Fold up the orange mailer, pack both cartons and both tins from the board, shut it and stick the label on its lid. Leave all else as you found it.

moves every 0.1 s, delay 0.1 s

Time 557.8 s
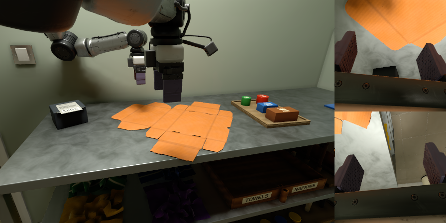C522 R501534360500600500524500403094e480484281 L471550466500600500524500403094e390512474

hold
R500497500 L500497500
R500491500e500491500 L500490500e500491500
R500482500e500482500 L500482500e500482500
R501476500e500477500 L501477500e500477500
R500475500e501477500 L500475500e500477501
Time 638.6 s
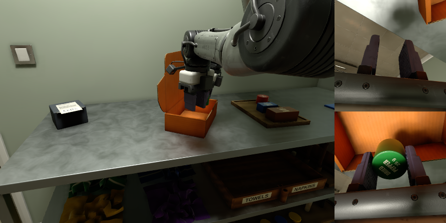C522 R538560431484599507540500592045e604503484 L523552387500600500581500559033e538499306

R500546500e490505496
R500540500500500500500e491505494
R500528500e493503495
R500515500500500500510
R500506500500500500508
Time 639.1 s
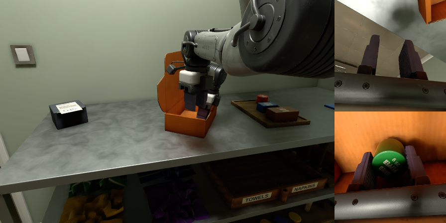C522 R538580431484598507540500592045e599505482 L523552387500600500581500559033e538499306

hold
hold
hold
hold
hold
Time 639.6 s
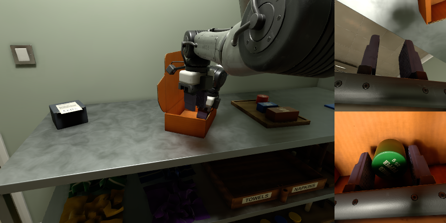C522 R538582431484598507540500592053e599505481 L523552387500600500581500559033e538499306

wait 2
R501482500
R503464501500500500506
R513455505
R525458511500500500510e525485521
R542473521
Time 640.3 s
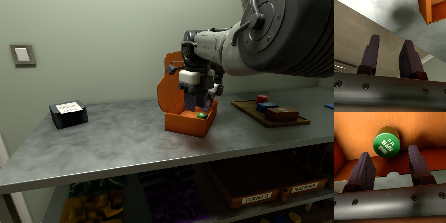C522 R542567432484598507540500592053e604503484 L523552387500600500581500559033e538499306

R555491529500500500513
R562499533
R561500533500500500504e531461539
R560499533e525460538
R560499533501500500504e522458534
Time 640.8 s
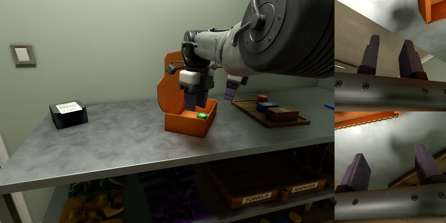C522 R572562448484598506540500592070e622486503 L523552387500600500581500559033e538499306

R562500532e519458530
R561500532500500500504
R560500532
R560500532500500500504e500470527
R561501532e489479529
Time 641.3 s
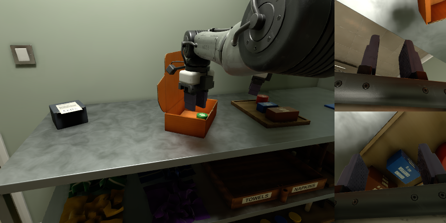C522 R605562465484598507540500592081e632464518 L523552387500600500581500559033e538499306

R559502534e487485525
R560507532e494490513
R555511529e496498506
R534508517e496502503
R510503506e498502501
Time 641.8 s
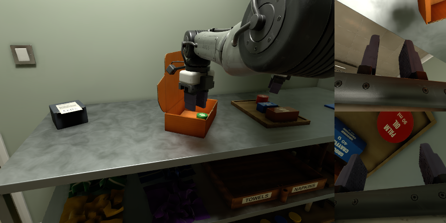C522 R636565482484598507539500592082e628456528 L524552387500600500581500559033e538499306

hold
hold
R500500500
hold
R493506504
R481518510
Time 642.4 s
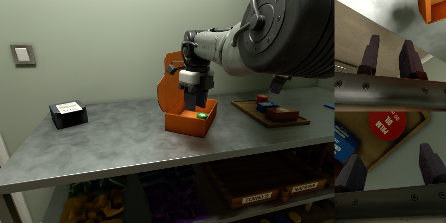C522 R637565482484598507540500592082e628457529 L523552387500600500581500559033e538499306

R477527512500500500487
R484531508
R493525503500500500480
R498515501
R500506501500500499470
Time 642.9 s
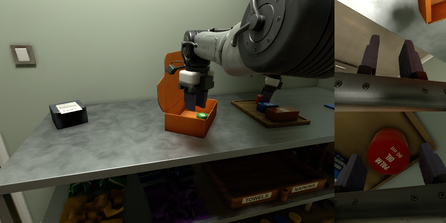C522 R629578486484598507540500592082e625464526 L523552387500600500581500559033e538499306

hold
R500499500500500500500
hold
hold
hold
R500479500
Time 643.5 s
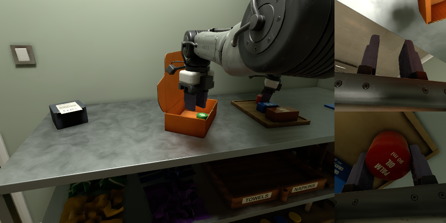C522 R629579487484598507540500592055e625465526 L523552387500600500581500559033e538499306

R499459500
R494453499e493473524
R484459493
R466474484
R500500503
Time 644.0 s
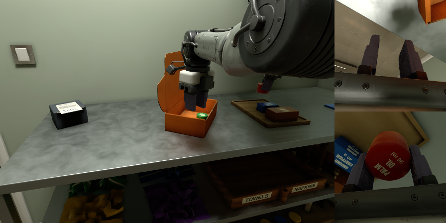C522 R626563485485599506540500592055e623455534 L523552386500600500581500559033e538499306

R500497500
hold
hold
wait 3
L501500500 B500499498
R499500502 L501500500500499500500 B500499497
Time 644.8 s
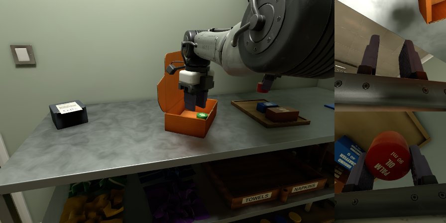C522 R626563485484598507540500592055e623455534 L523552387500600500581500559033e538499306

R497499503500499500500 L501500500 B500500496
R496499503 L500500499500499500500 B499500494
R495500504500498500500 L500500498500499500500 B499500493
R496500504 L501500498500498500500 B500500492
R494500503500498500500 L501500497500498500500 B500500491
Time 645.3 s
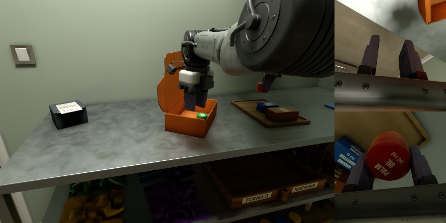C522 R626563485484599507540500592055e625454534 L524552387500600500581500559033e537499306

R492500504500498500500 L500500497500498500500 B499499489
R493500504500498500500 L501500496500498500500 B499499488
R492499506500497500500 L501500497500497500500 B499500487
R491500505500497500500 L501500495500497500500 B499500486
R490500506500497500500 L501500495500497500500 B499499485
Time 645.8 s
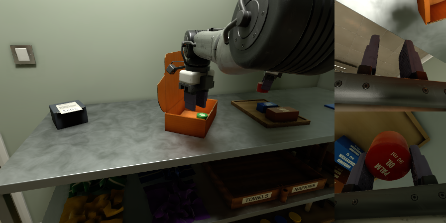C522 R626563485484599507540500592055e628454534 L523552387500600500581500559033e534498306

R490499507500497500500 L501500495500497500500 B499499484
R489499508500497500500 L501500495500497500500 B498499483
R489500506500496500500 L501500493500496500500 B498499482
R489500507500496500500 L502500494500496500500 B499499481
R487500508500496500500 L501500495500496500500 B499499480
